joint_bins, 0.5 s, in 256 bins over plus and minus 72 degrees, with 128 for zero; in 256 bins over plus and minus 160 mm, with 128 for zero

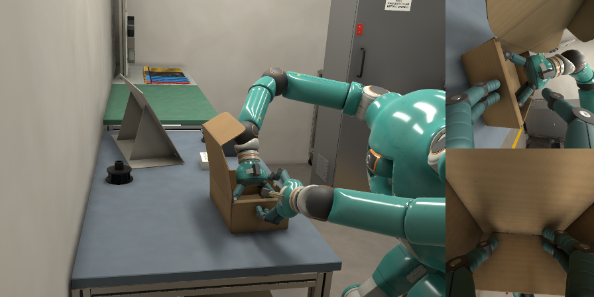R joints 122 48 -100 95 -51 37 34, 495 71 32, -10 61 -78, -96 -27 -9, 71, tips 0 -44 145, 12 44 146, -12 44 146. L joints 69 88 -54 126 -34 15 -90, 476 97 105, 31 -89 -32, -24 -40 88, 68, tips 0 45 145, 12 -40 145, -12 -41 145. Torso joints 371. Base. Camera 696 1137 566, -9 -95 -31, -100 8 5

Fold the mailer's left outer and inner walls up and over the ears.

128 128 128 128 128 128 128 144 128 128 128 128 128 128 128 128 128 128 128 128 128 128 128 128 138 128 128 128 128 126 128 128 125 129 128 128 128 128
